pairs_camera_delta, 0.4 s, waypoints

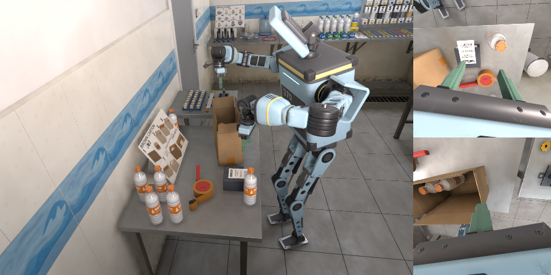R 88 -318 1656, 8 91 41, -10 -40 91, 0. L 184 34 1224, 5 83 56, -40 53 -75, 65. Base. Camera 1044, -7 -83 -56

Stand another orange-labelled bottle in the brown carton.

R: position x=+0 y=+0 z=+0 grip=+1 | L: position x=+18 y=+66 z=-18 rotation rx=-1.9 ry=-19.2 rz=-16.4 | base forward=+0 left=+0 turn_left=+0.0
